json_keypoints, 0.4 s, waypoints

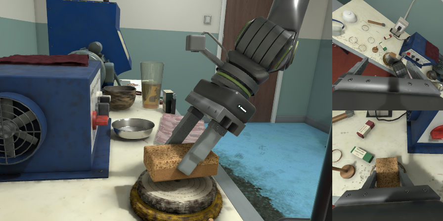R 663 -328 80, 43 -41 -81, -69 -72 0, 60. L 641 -127 392, 43 -53 -73, -48 -82 31, 110. Camera 1009 -169 251, -85 -46 -26, -48 87 5
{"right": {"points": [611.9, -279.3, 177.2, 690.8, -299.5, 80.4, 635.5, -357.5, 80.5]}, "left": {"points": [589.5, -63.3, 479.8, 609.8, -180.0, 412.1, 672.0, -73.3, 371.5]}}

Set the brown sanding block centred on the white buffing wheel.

{"right": {"points": [612.3, -280.2, 158.0, 687.5, -303.2, 60.8, 639.0, -354.0, 60.7]}, "left": {"points": [589.5, -63.1, 479.6, 609.9, -179.9, 412.0, 672.1, -73.3, 371.4]}}
